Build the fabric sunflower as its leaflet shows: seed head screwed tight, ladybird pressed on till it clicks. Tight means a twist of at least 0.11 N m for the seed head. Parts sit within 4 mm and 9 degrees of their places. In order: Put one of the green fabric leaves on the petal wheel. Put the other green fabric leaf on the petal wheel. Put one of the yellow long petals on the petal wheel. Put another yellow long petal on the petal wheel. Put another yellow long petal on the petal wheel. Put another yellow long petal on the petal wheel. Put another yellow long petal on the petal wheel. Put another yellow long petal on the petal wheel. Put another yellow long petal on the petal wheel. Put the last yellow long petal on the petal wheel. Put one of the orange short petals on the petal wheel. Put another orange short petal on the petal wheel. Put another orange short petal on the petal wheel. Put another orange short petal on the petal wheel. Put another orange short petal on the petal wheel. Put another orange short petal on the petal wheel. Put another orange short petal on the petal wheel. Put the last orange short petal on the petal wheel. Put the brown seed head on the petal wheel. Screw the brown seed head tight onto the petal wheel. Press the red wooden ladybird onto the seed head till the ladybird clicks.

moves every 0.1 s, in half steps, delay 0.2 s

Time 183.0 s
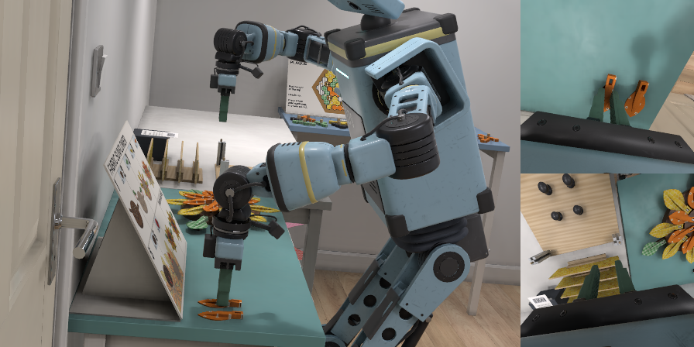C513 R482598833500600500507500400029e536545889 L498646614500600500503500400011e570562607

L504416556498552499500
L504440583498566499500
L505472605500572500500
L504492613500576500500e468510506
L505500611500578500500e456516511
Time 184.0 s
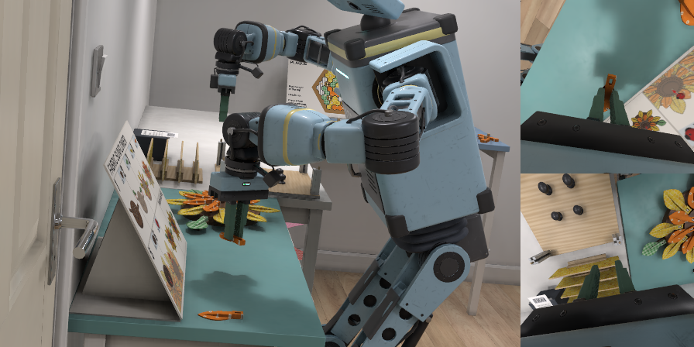C513 R482598833499600500507500400029e536545889 L500628656500600500412500453011e560563609

L504500602500584500500
L504502601500584500500
L504500602500584500500
L504500602500582500500e421516560
L503500604500582500500e420510568
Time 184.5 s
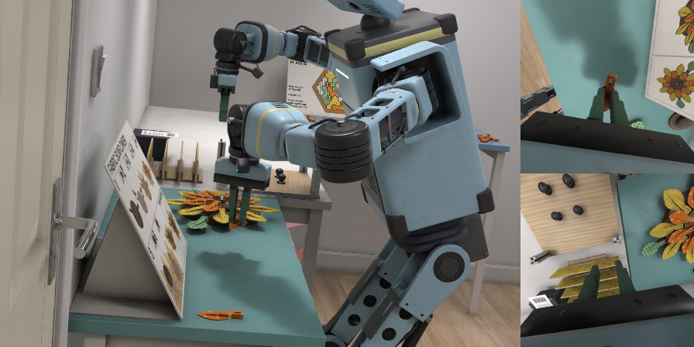C513 R482598833500600500507500400029e536545889 L501628688500600500408500540011e537572622

L504500607500582500500
L504500609500582500500
L506500609500580500500
L504500613502578501500
L505500618502574501500
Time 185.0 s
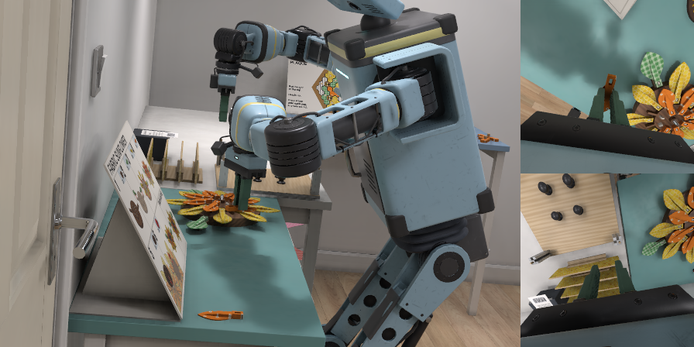C513 R482598833500600500507500400029e536545889 L502628717501600500464500593011e516575644

L505500618500568500500
L504506613500556500500
L504512601502540501500
L504522571502522501500
L502526539
